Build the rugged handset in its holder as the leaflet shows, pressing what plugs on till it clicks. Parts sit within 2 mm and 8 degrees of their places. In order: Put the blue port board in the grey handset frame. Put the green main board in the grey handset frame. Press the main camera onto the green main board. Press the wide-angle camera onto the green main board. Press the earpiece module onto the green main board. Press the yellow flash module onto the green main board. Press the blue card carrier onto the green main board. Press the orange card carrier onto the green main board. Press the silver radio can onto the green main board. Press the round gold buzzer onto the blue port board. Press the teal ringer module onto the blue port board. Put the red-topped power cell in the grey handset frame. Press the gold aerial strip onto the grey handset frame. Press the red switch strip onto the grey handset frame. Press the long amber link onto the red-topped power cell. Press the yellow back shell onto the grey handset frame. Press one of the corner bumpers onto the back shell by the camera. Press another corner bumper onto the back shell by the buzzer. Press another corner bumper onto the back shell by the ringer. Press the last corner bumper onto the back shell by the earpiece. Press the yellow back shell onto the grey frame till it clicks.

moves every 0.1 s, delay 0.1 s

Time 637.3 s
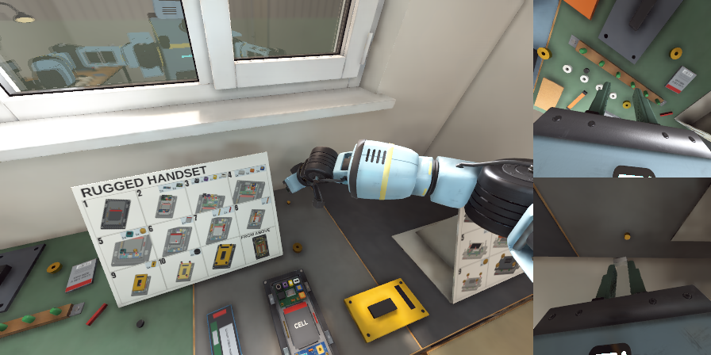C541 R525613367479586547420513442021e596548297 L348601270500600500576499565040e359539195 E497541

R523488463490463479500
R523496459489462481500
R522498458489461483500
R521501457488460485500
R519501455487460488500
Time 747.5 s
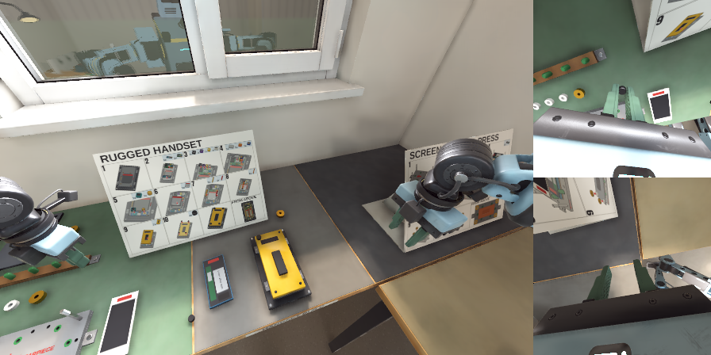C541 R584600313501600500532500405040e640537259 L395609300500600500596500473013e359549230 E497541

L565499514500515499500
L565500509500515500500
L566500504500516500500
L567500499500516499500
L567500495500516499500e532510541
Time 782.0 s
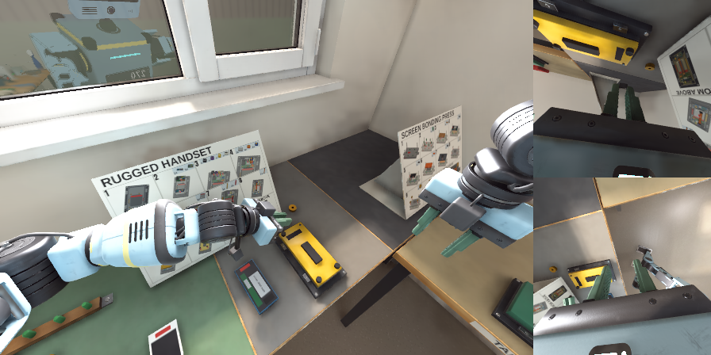C541 R579578296500600500554500416040e643533253 L519605331570555545445501584013e407575281 E497541

L519522513
L510521508
L503513505
hold
L499501501
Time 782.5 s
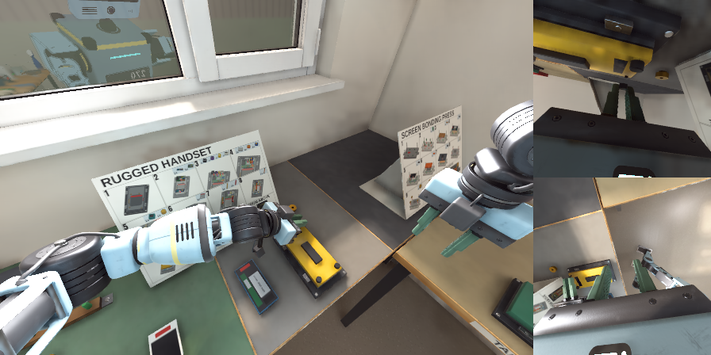C541 R579578296500600500554500416040e643533253 L529615337571554545446500584013e419580284 E497541

L499501500
hold
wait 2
L500503501
L500506502
L500506501500501500500
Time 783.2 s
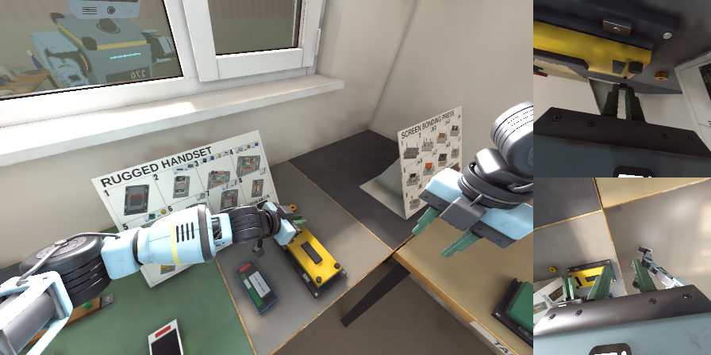C541 R579578296500600500554500416040e643533253 L529616337571554545446500584013e419580283 E497541

L500505500
L500505500
L500505500
hold
hold
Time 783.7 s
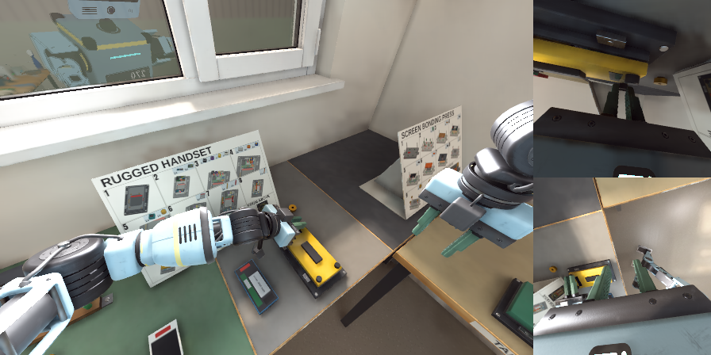C541 R579578296500600500554500416040e643533253 L529619337571554545447500585013e419581283 E497541

hold
hold
L500501500500500500510
L500501500500500500506
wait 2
L500498500
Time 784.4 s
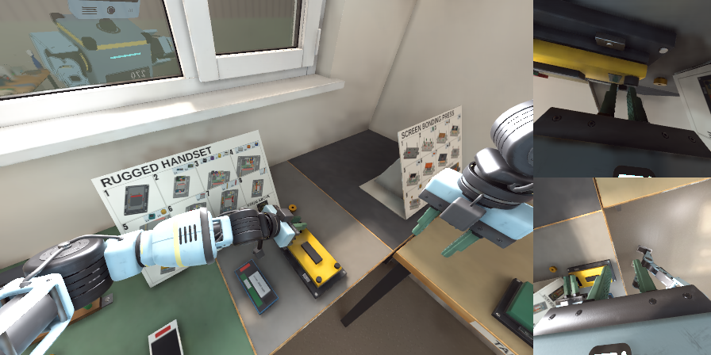C541 R579578296500600500554500416040e643533253 L529619337571554545447500585019e419581283 E497541

L500493500
L500489501
L500492501
L500497500
hold
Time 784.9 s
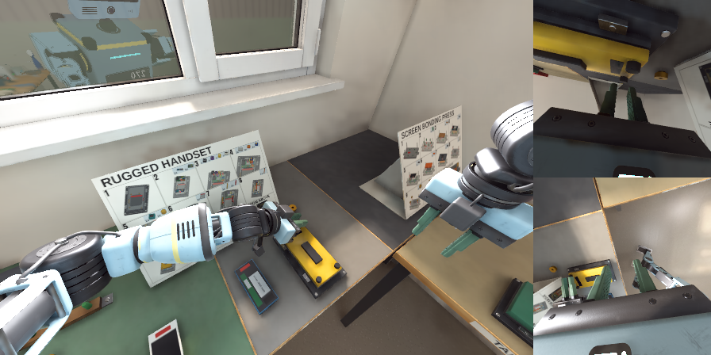C541 R579578296500600500554500416040e643533253 L529616338571554545447500585019e419579284 E497541

hold
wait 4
L500501500496500506481e506492506
L501502501492500512500
L502502501489500518500
L501504501486500522500
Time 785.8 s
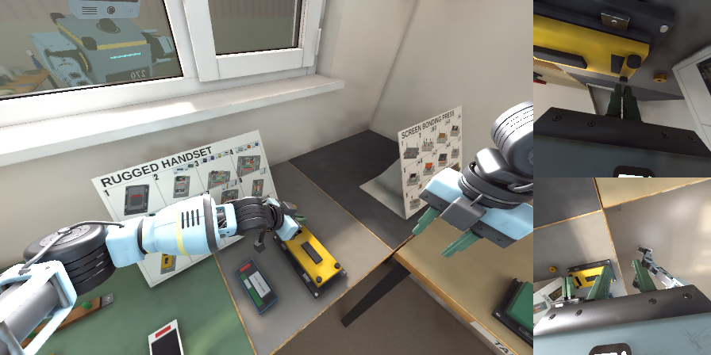C541 R579577296500600500554500416040e643533253 L529616338564565540447500585000e422575287 E497541

L501503500486500521500
L500502500488500518500
L500500500491500514500
L501499501494500510500
L501501500
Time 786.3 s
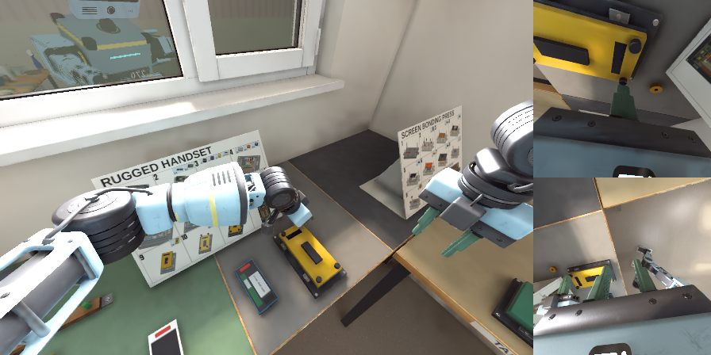C541 R579578296500600500554500416040e643533253 L530617338539589523447501585000e437561294 E497541

L500501500499500502500
L499502500
L500502500
L500504500
L500504500
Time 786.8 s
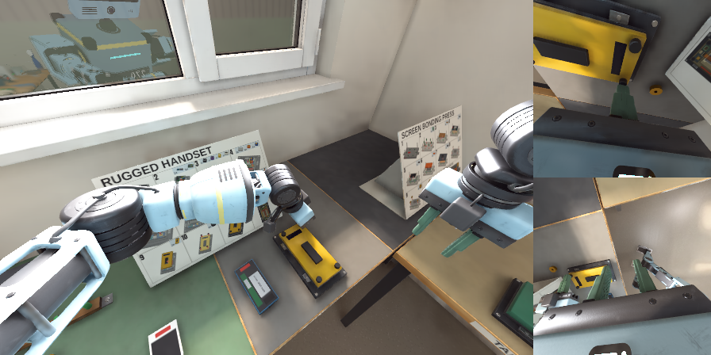C541 R579578296500600500554500416040e643533253 L530618338536591522447501585000e440560294 E497541

L501506500
L501509500
L501512501500500500500
L502515501
L502516501
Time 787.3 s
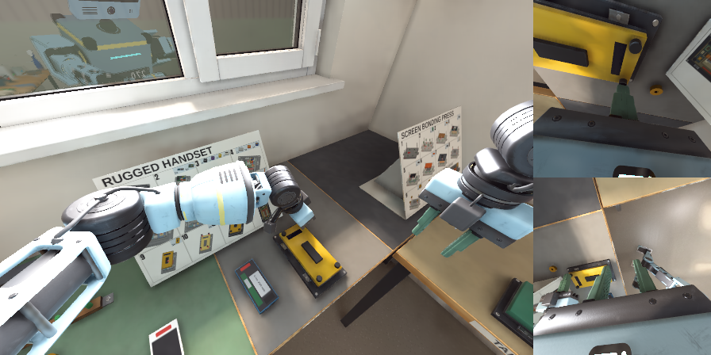C541 R579578296500600500554500416040e643533254 L530619339537590522447501585000e441561294 E497541

hold
hold
hold
hold
L501509500
L500503500499500501521
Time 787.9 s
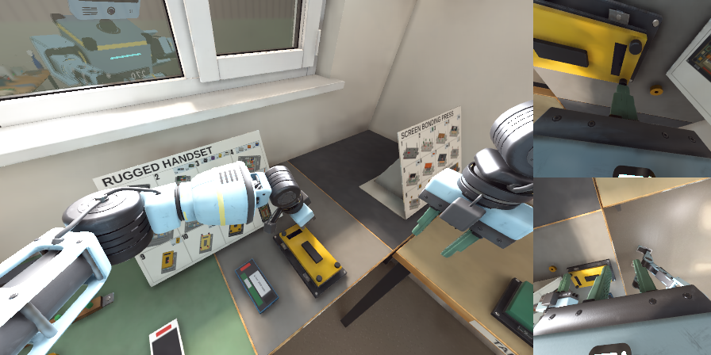C541 R579578296500600500554500416040e643533254 L530619339537590522447501585000e441561294 E497541

L500500500
L500498499500500500500
L499498498
L498498498
L498502499
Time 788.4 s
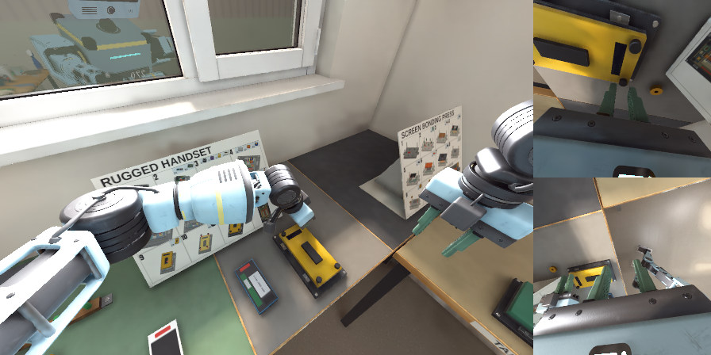C541 R579577296500600500554500416040e643533253 L530618337536591522447501585021e440561294 E497541

L499504500
L500504500
L500503500
hold
L500501500500500500479
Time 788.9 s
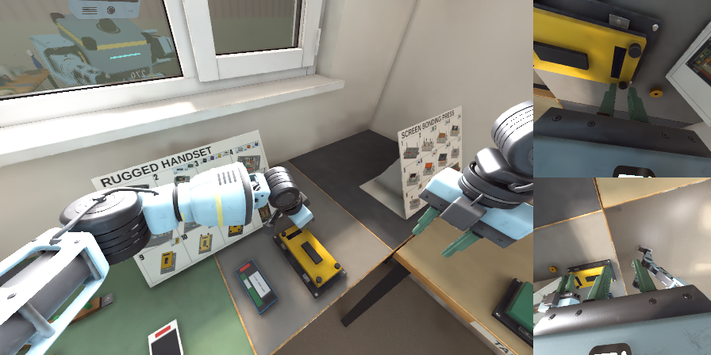C541 R579577296500600500554500416040e643533253 L529619337536591522447501585021e440561294 E497541

hold
L500500500
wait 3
L500499500
hold
L500499500
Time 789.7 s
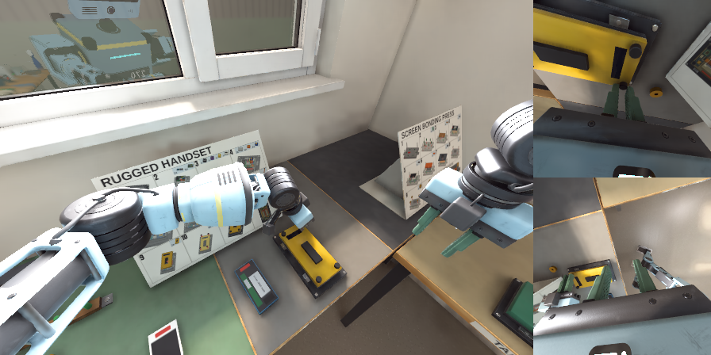C541 R579577296500600500554500416040e643533253 L529619337536591522447501585013e440561294 E497541

hold
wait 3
L500498500
L500496500
L500496500
L500497500
